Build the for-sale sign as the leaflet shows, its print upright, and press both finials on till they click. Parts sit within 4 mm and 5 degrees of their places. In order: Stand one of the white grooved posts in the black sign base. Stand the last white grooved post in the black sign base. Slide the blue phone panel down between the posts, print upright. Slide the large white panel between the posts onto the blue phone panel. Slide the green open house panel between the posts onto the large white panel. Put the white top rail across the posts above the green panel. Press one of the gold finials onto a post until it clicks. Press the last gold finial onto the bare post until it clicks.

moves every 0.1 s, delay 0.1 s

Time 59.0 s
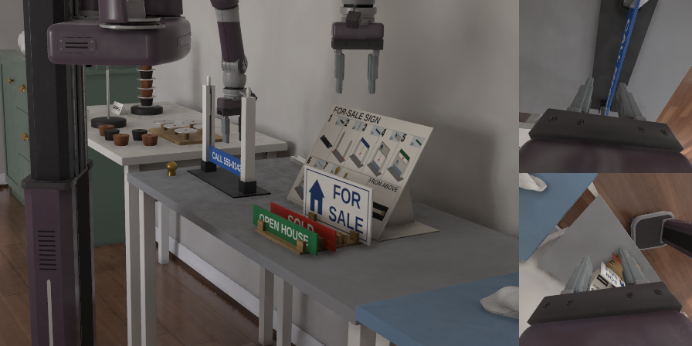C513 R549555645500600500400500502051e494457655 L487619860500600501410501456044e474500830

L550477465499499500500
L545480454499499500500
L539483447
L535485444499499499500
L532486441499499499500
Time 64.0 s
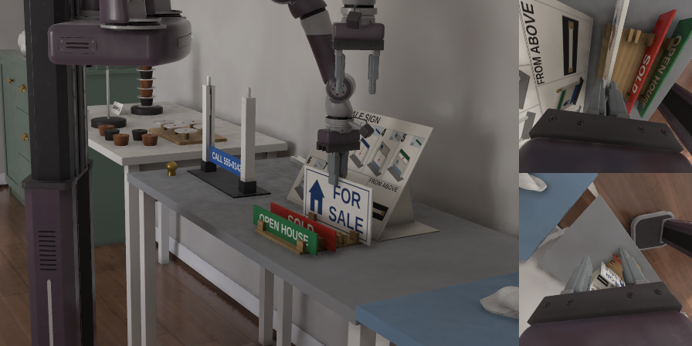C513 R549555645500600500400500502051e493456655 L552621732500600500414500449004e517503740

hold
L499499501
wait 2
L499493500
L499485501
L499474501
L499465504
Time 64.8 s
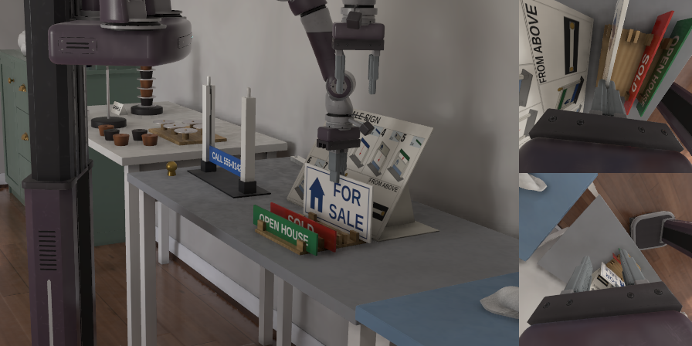C513 R549555645500600500400500502051e493456655 L552618732500600500414500449004e517500740

L498460516
L497459531500501500500
L496460545
L494462554
L491463558
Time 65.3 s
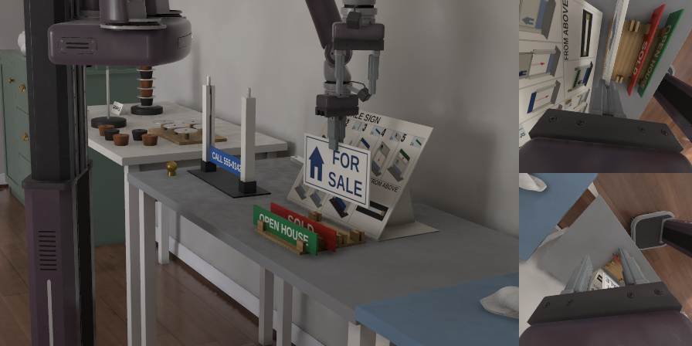C513 R549555645500600500400500502051e493456655 L551599743501600499413501450004e516481748

L489464559501501501500
L486464558
L484464557501501501500
L481464556500501500500
L478465554500501500500
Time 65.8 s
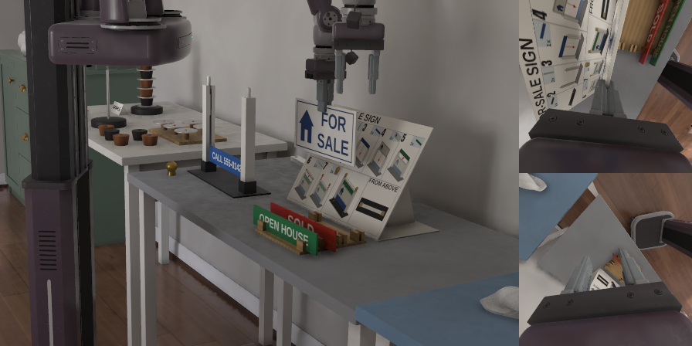C513 R549555645500600500400500502051e493456655 L545581772501600500413500451004e509463768

L475465553501501501500
L472465552501501501500
L469465550
L466466550500502500500
L463468548
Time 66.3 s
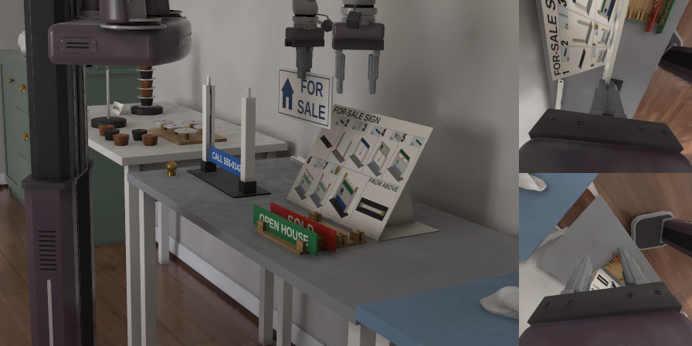C513 R549555645500600500400500502051e494456655 L532563799501600499412500453004e495448783

L461469547
L459472547501501501500
L457473547
L457476547
L456478548501501501500
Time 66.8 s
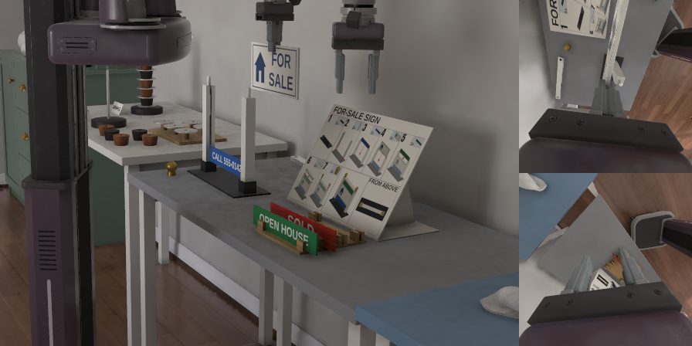C513 R549555645500600500400500502051e494456655 L511548823501600499411500455004e477438792

L454481549
L454483549501501500500
L458487545
L463491541
L472499531
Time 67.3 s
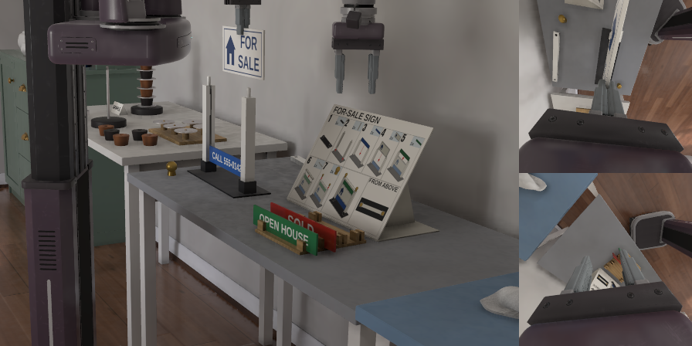C513 R549555645500600500400500502051e494457655 L489539847501600499410501456004e464436801

L482506520
L491509509
L496509502
L498507499
L498504498
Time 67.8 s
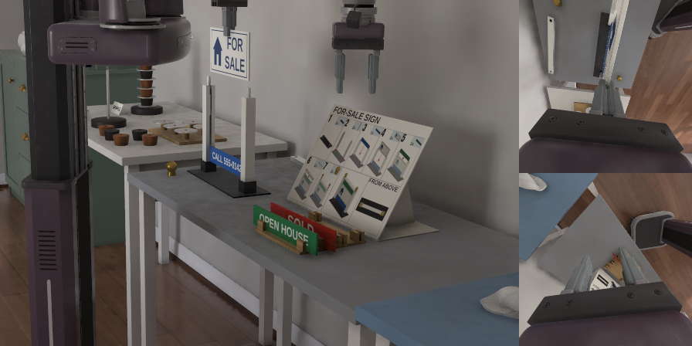C513 R549555645500600500400500502051e494457655 L480542857500600500410500456004e461440807

L499501499
hold
L499499499
hold
Le501498504
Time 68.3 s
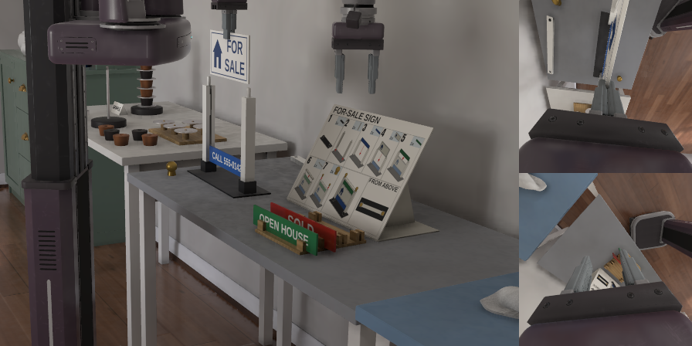C513 R549555645500600500400500502051e494457655 L480544857500600500410500456004e461441808

hold
hold
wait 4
L498499497
hold
L499498498
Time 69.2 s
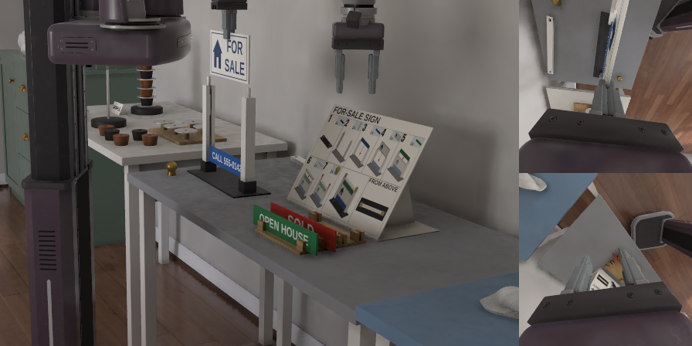C513 R549555645500600500400500502051e494457655 L480544857500600500410500456004e461440808

hold
hold
L498503498
L497507498
L497511498
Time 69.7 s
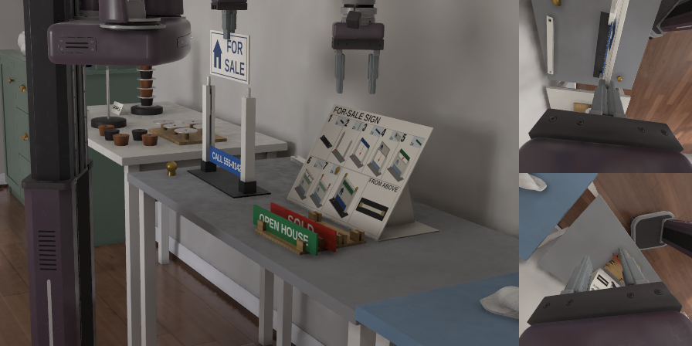C513 R549555645500600500400500502051e494457655 L480545856500600500410500456004e461441809

L498514499
L498516499
L499515499500500500500
L499513498
L499509499
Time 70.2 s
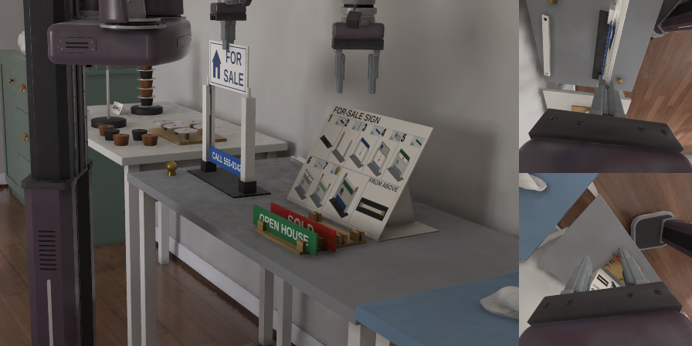C513 R549555645500600500400500502051e494457655 L480553856500600500410500456004e462444812

L499504499
hold
hold
L498505499
L498513499
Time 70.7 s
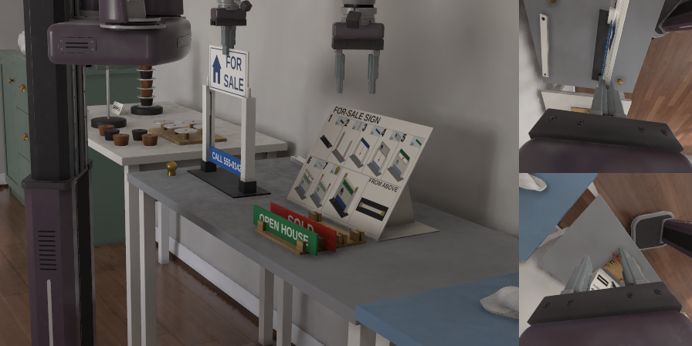C513 R549555645500600500400500502051e494457655 L480556856500600500410500456004e463446813

L499524499
L499534499
L499541499
L499543499
L499543498
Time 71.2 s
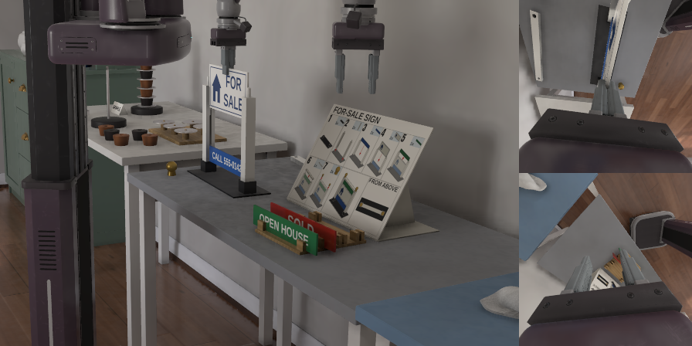C513 R549555645500600500400500502051e494457655 L480572856500600499410500456004e465455819

L499543498
L499541499
L499538499
L499531499
L499522499
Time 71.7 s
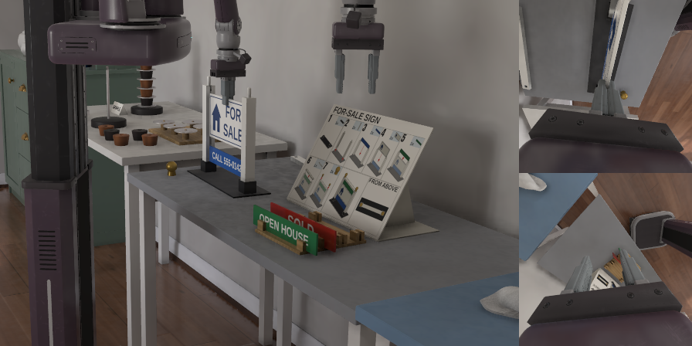C513 R549555645500600500400500502051e494457655 L480594856500600499410500456004e468473827

L499514498
L499509498
L499504499
hold
L499500499
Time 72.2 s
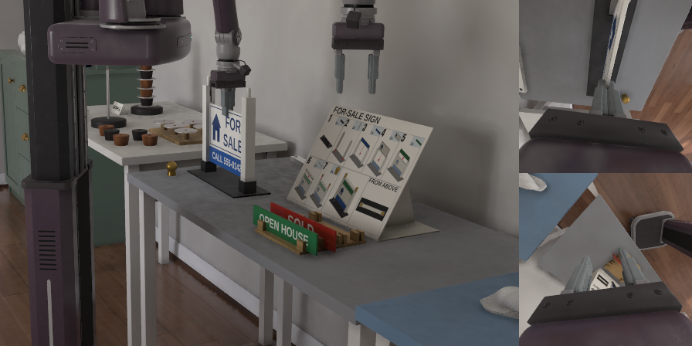C513 R549555645500600500400500502051e494457655 L480601856500600500410500456004e469480828

hold
L499500499499500500540
hold
hold
L499499499
hold
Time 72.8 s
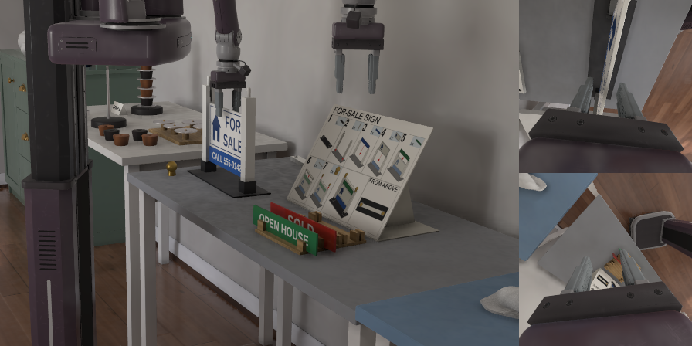C513 R549555645500600500400500502051e494457655 L480601856500600499410499456044e469480829

hold
L499492499
L499483499
L499470498
L500459495
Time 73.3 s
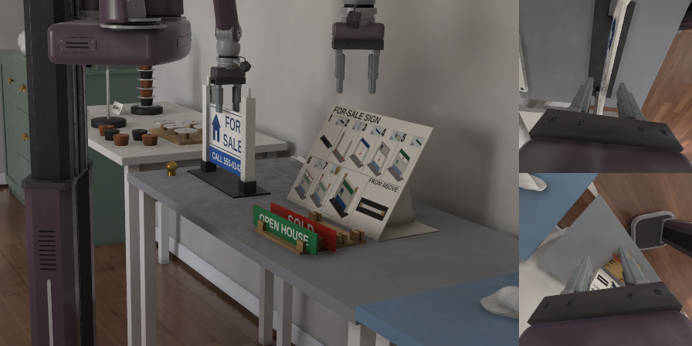C513 R549555645500600500400500502051e494457655 L480597856500600500410500456044e469477828

L503449486
L506446474500499500500
L511454458
L515465444
L517480436499499500500
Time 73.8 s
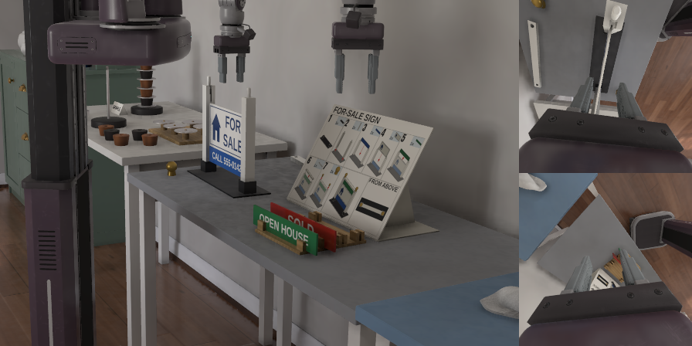C513 R549555645500600500400500502051e494457655 L484573843500600501410500455044e469455816

L518491433
L519500432499499500500
L519505432499499500500
L518509432
L517512433499499500500
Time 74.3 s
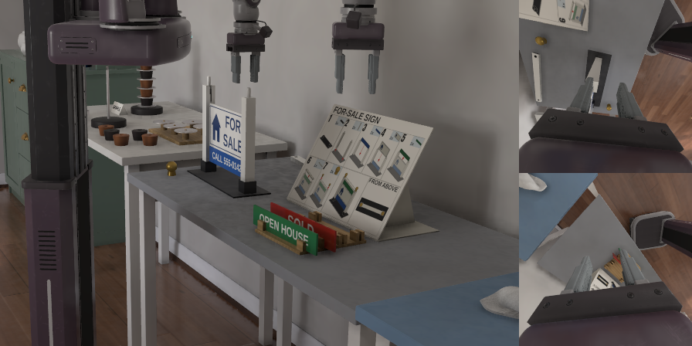C513 R549555645500600500400500502051e494457655 L495571809500600501411500454044e479446798

L517514437e534510464
Re501498500 L516516440499499500500e528514459
L515517442
L516518443500499500500
L517518442499499499500
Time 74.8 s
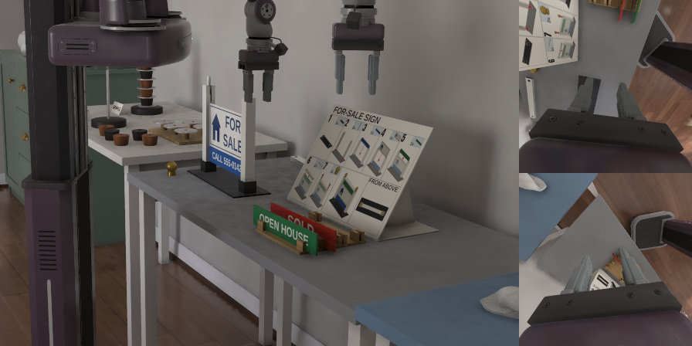C513 R549555645500600500400500502051e494456655 L504580778499600500412500453044e496452778

L516521441499499499500
L515524439499499499500
L515527438499499500500
L515530438
L515532439499499499500
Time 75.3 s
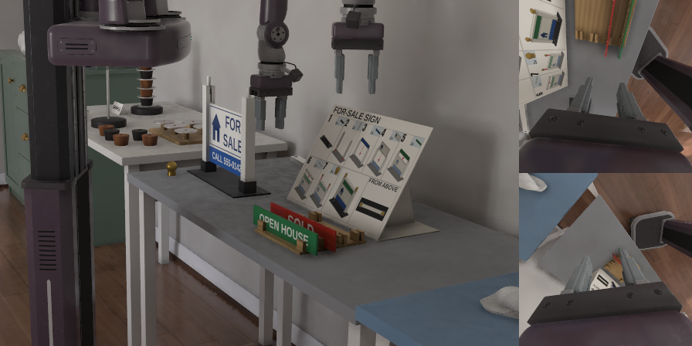C513 R549555645500600500400500502051e494456655 L512593747499600501413500451044e503464751

L513534440499499499500
L511535442
L508530454
L506523467
L506519474498499499500
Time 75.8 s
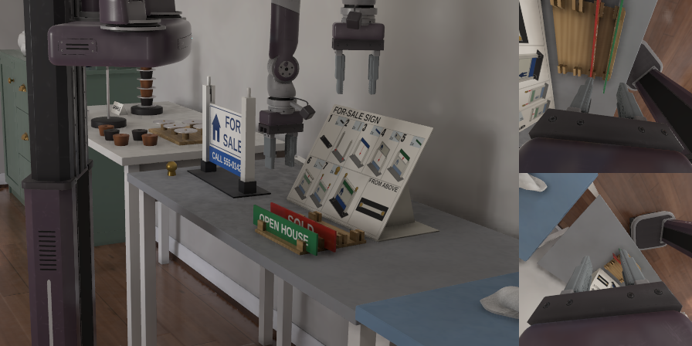C513 R549555644500600500400500502051e494456655 L517610720499600501413500450044e509482725

L504519478
L503520484
L502519490500500500500
L502513495
L501506498
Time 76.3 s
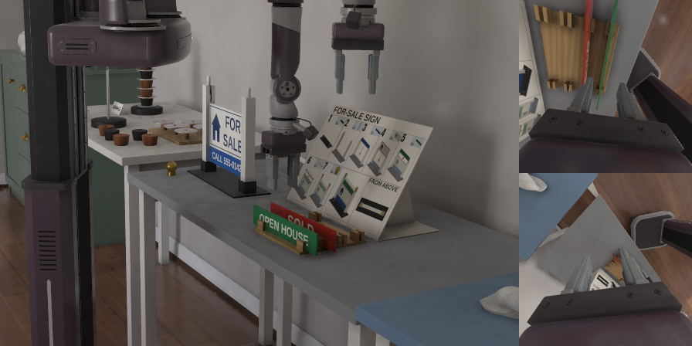C513 R549555645500600500400500502051e494456655 L518621712500600499414500449044e510494717

L500502500
hold
hold
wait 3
L499500503
hold
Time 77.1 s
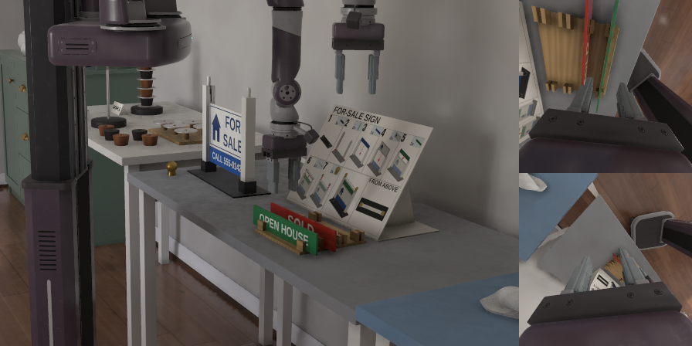C513 R549555645500600500400500502051e494456655 L519621712500600499414500449044e510494717

hold
L499499501
hold
L499501501500500500500
L499507501
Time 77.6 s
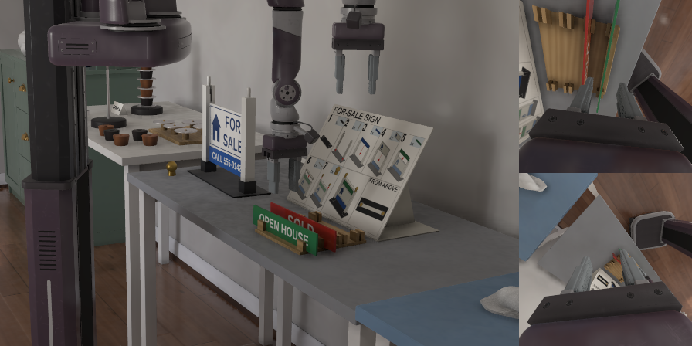C513 R549555645500600500400500502051e494456655 L519621712500600499414500449044e510495717

L500515501499500500500
L501526501
L501533501
L501533500
L501529500500500499500
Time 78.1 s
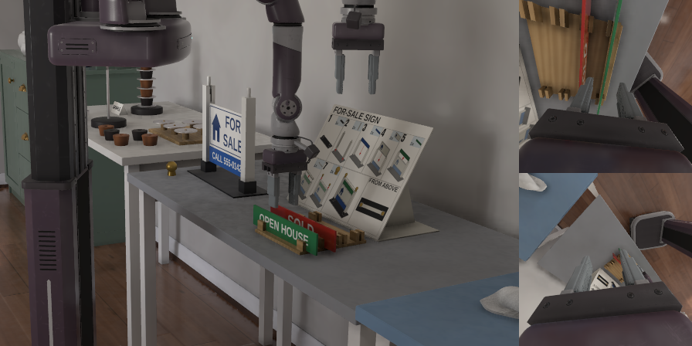C513 R549555645500600500400500502051e494456655 L519632712500600499414499449044e510505718

L501523500
L501516499
hold
L500501500
hold
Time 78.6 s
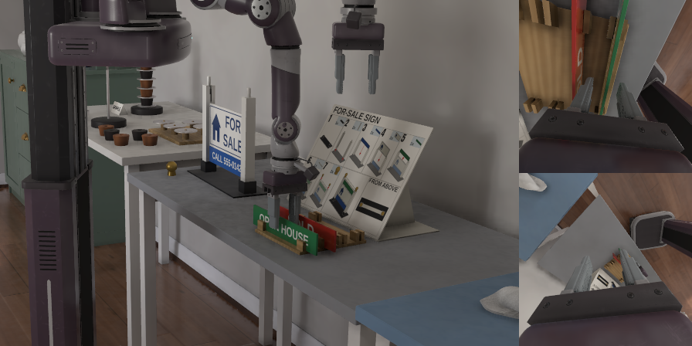C513 R549555645500600500400500502051e494456655 L520642712500600498414499449044e509516719

L499500501
hold
hold
hold
L499499501500500500460
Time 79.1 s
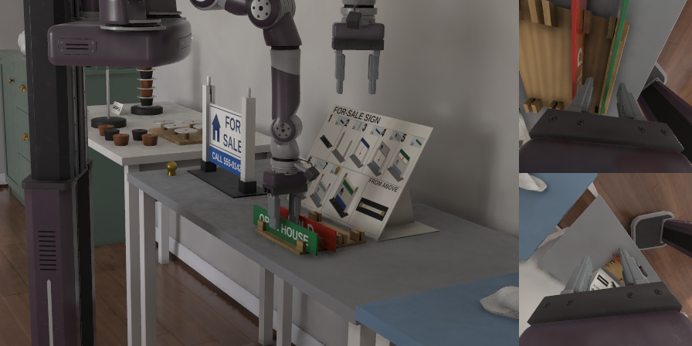C513 R549555645500600500400500502051e494456655 L520643712500600499414499449044e509516719

L499499501500500500460
L499499501500500500468
hold
hold
hold
L499493501
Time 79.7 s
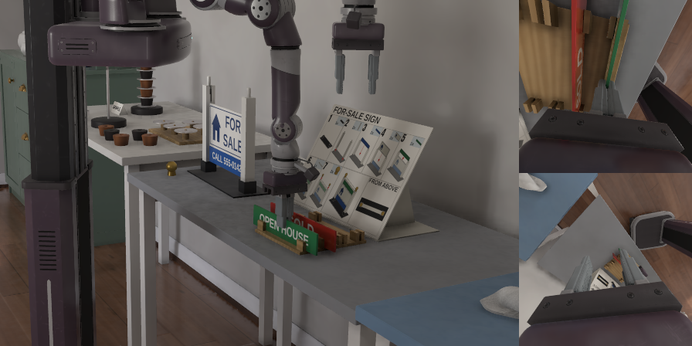C513 R549555645500600500400500502051e494456655 L520643712500600499414499449004e509516719

L499485501
L499475501
L498469503
L497471507
L494477513
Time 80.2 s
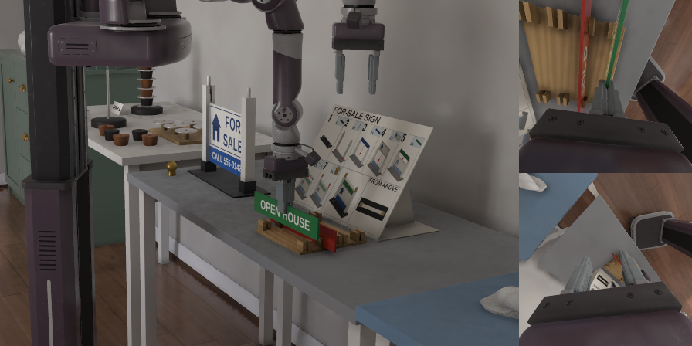C513 R549555645500600500400500502051e494456655 L520632712501600499414500449004e510507718

L493481516
Re501501499 L493481516e492483517
L491481518e488483521
Re501502500 L487474531e484476533
L482469546e484470542
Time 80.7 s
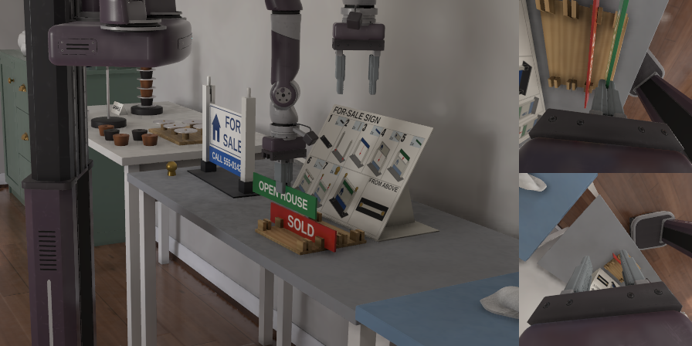C513 R549555645500600500400500502051e494456655 L518622719501600499414500449004e509497723

Re501501500 L480466556500501501500e486467547
Re501502500 L478466560e486466548
L478467561501501501500
L479467560
L480468559501501501500
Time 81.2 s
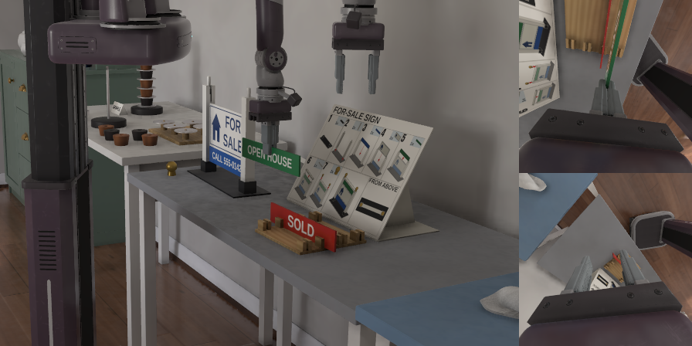C513 R549555645500600500400500502051e494456655 L510604748501600498413500451004e498480748

L480468559
L480469558502501501500
L481470555
L482470554501501502500
L482470554
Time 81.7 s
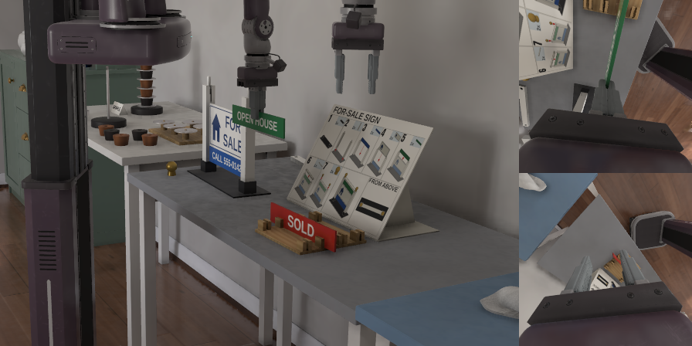C513 R549555645500600500400500502051e494456655 L502587778501600498412501452004e489463772

L482470555500501501500
L481471556500501501500
L481471559
L481471561501501502500
L482472561
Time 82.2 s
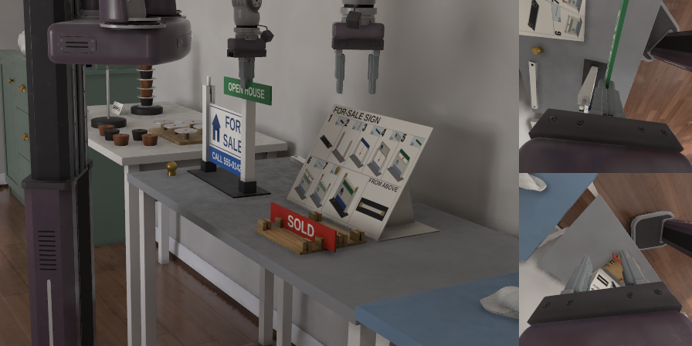C513 R549555645500600500400500502051e494456655 L494572807501600498411500454004e478449791

L482473562500501501500
L482477563500501501500
L482480564500501501500
L482487562500501501500
L483495559
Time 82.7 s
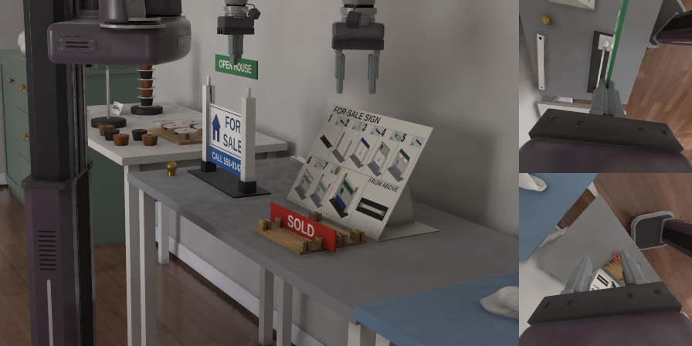C513 R549555645500600500400500502051e494456655 L485559840501600498411499455004e466446803

L486506544501501500500
L491514526
L495517511
L497515502
L498510499
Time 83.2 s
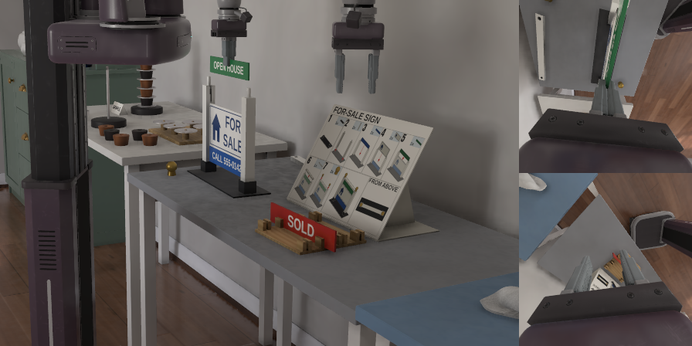C513 R549555645500600500400500502051e494456655 L480564857500600498410499456004e463454815

L498506498
L498503499
hold
hold
hold
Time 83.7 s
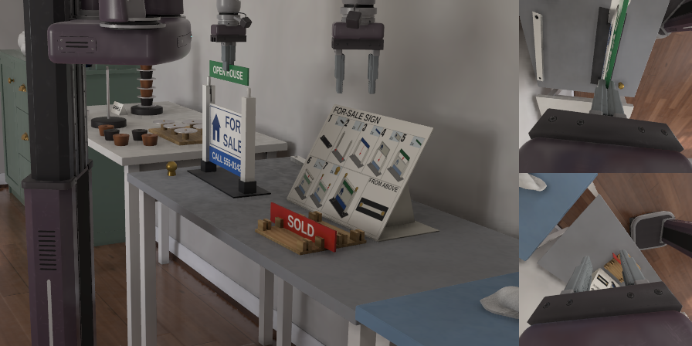C513 R549555645500600500400500502051e494456655 L480567857500600498410499456004e463456816

hold
hold
L499499498
L499499497
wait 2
L499498499
hold
L499499499
L498501498501500500500
